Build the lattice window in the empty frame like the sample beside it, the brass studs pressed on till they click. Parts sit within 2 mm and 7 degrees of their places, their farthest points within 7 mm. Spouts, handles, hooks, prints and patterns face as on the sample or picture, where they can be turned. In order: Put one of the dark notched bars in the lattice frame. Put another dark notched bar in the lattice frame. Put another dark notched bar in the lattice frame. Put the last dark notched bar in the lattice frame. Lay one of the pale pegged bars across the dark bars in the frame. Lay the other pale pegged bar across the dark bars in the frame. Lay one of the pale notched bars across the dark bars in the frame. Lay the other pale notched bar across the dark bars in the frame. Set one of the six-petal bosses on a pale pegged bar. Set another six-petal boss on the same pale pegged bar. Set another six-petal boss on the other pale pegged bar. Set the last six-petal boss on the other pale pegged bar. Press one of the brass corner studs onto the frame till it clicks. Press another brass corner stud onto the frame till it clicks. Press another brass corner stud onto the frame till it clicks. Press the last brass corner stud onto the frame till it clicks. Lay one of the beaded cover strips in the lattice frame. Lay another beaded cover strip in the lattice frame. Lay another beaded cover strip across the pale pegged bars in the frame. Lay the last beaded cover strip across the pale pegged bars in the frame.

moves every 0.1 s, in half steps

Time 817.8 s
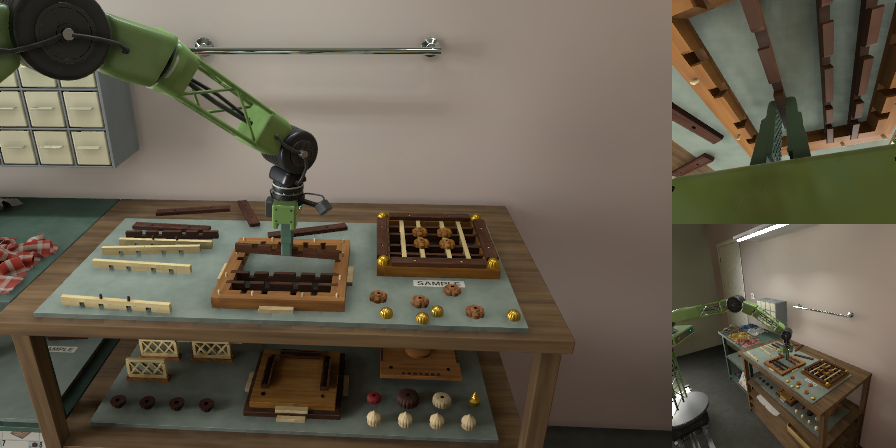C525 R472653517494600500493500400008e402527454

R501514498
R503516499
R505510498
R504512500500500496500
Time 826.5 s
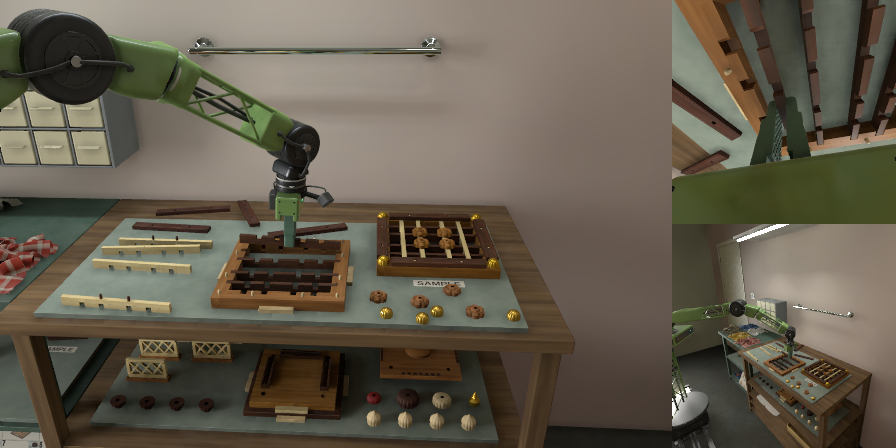C525 R473653527494600500493500400008e400537458

R503518499
R505510498
R504510500500500496500
R503518499500500491500
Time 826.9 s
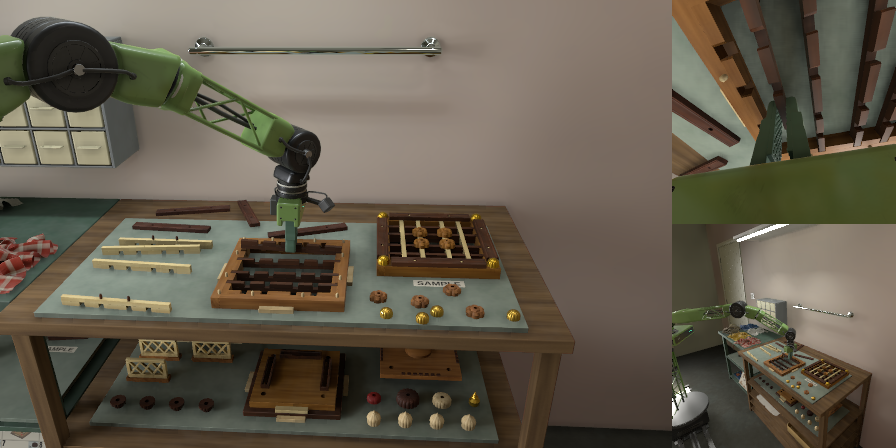C525 R474656527495600500493500400008e400539458

R500526500500500491500
R500528500499500493500
R500518500
hold
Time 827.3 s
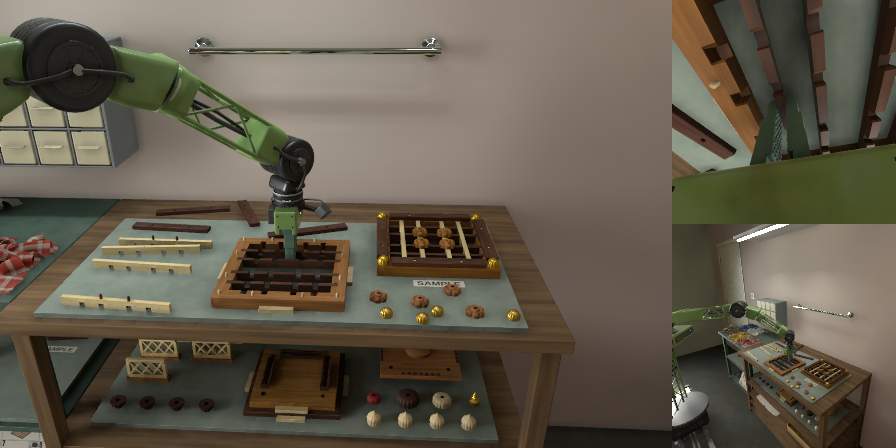C525 R474661527501600500493500400009e399540459

hold
hold
R500504500
R500506500
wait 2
R500504500500500500511
hold
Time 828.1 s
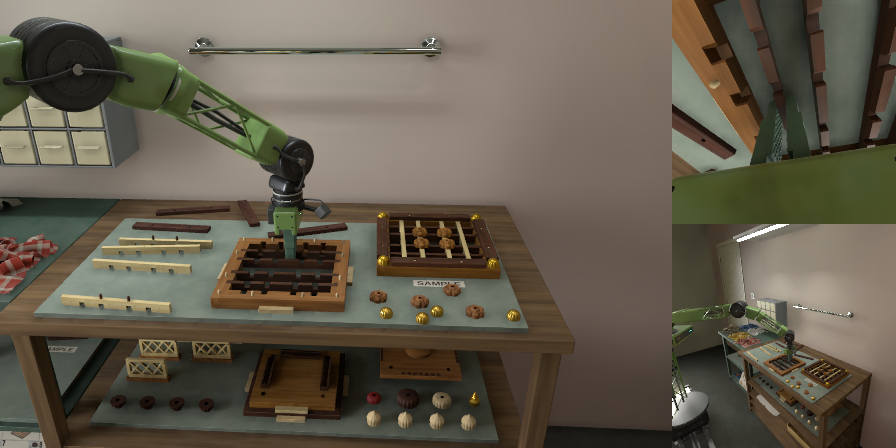C525 R474661527501600500493500400010e399539460

hold
hold
hold
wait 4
R500498500
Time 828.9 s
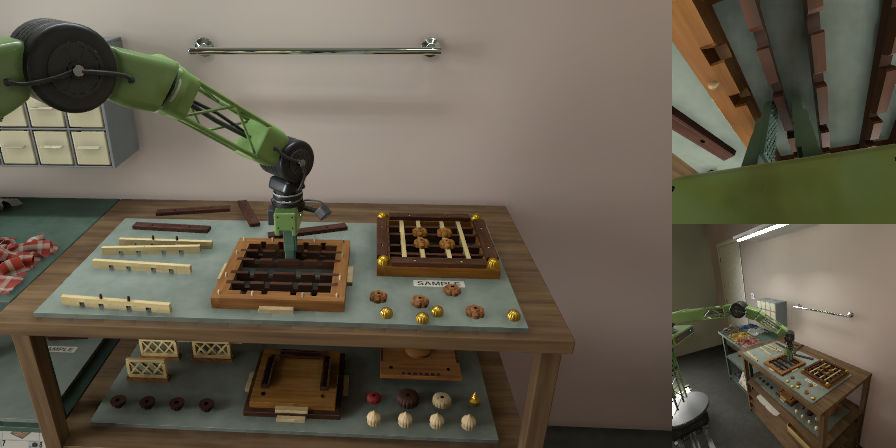C525 R474662527501600500493500400020e399540460

R500496500
hold
hold
hold
